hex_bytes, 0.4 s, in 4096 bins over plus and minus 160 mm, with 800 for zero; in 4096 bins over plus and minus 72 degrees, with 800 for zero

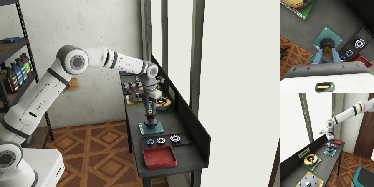R 19 595 1049, 0 100 0, 76 0 -65, 30. Camera 700, -2 43 90, 100 5 0

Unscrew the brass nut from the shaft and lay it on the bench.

8008008008057FE303FD5
